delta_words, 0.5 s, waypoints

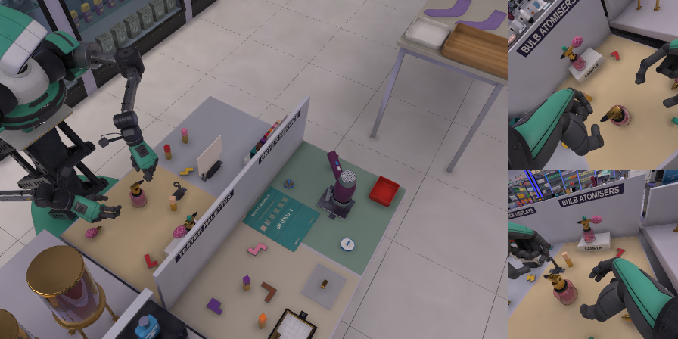R -461 1305 886, 47 67 58, 77 2 -64, 54, tips 15 11 124, 24 80 126, 6 81 125, -10 40 66, -21 39 60. L -364 1265 990, -16 98 8, -70 -17 69, 13, tips 18 -27 106, 17 -67 108, 6 -44 74, -10 -40 66, -21 -39 60. Base. Camera 1397, 3 78 63, 100 -3 0

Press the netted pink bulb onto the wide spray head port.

R left 47 down 18 near 48 tipnear 16 ccw 3 tipleft 13 close 8t500504500i500498500m500497500r500500500l501500499 L right 0t500500500i500500500m500500500r500500499l500500500
